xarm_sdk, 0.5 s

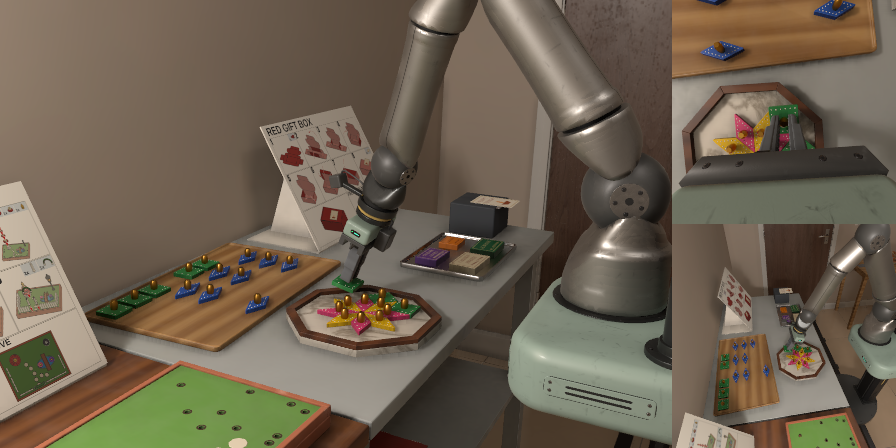R 486 -40 65, 37 -5 -93, 0 -100 6, 12. Camera -93 1085 526, 46 -84 -28, -88 -48 1
arm.set_servo_cartesian([486.4, -40.3, 65.0, 176.3, -21.9, 1.6])
arm.set_gripper_position(91)

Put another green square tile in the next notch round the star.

arm.set_servo_cartesian([487.6, -40.1, 64.8, 176.7, -15.7, 0.6])
arm.set_gripper_position(0)
